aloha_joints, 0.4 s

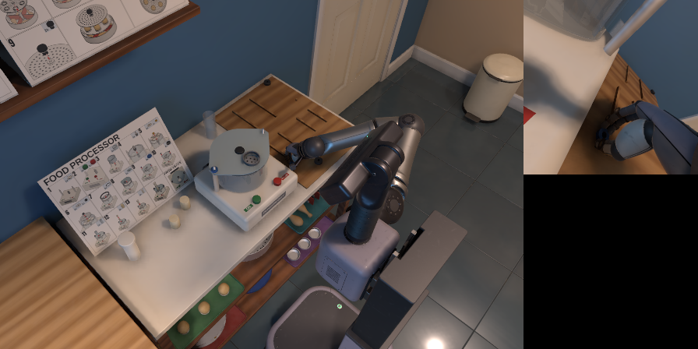R joints 133 73 33 128 -128 -60 80, 457 -247 20, -1 0 -100, 96 -26 -1, 15, tips 12 25 105, 21 52 105, 5 53 105, -8 34 54. Torso joints 628. Base. Camera -143 554 1257, 41 -44 -80, -73 -69 0
[2.330, 1.274, 0.582, 2.231, -2.231, -1.048, 1.402, 0.18, 0.012, 0.025, 0.105, 0.021, 0.052, 0.105, 0.005, 0.053, 0.105, -0.008, 0.034, 0.054, 0.628, 0.000, 0.000, 0.000]

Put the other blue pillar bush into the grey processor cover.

[2.357, 1.278, 0.591, 2.234, -2.198, -1.067, 1.379, 0.00, 0.014, 0.039, 0.101, 0.019, 0.044, 0.103, 0.005, 0.048, 0.103, -0.008, 0.034, 0.051, 0.628, 0.000, 0.000, 0.000]
